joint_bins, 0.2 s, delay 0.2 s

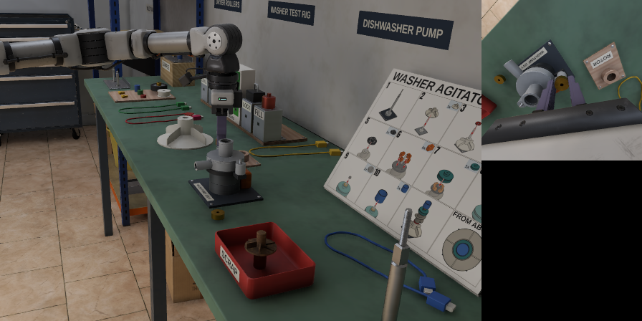R joints -33 93 83 73 90 97 146, 855 -42 108, 1 0 -100, 12 99 0, 26. Torso joints 601. Camera 719 -1073 448, 16 92 -35, 99 -16 4

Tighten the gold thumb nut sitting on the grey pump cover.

127 128 127 128 127 127 135 87 128
